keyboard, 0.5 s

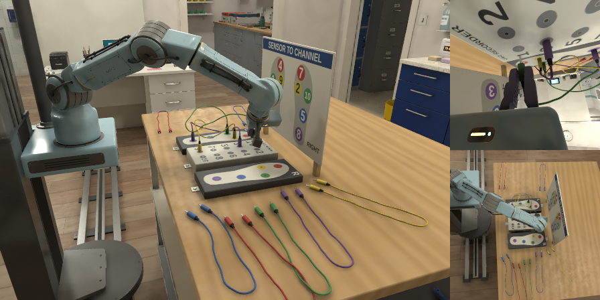R 85 396 1027, -13 81 58, -98 0 -22, 10. Base. Camera 480, 0 41 91, 100 0 0

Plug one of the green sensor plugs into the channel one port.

> f18 s1 x10
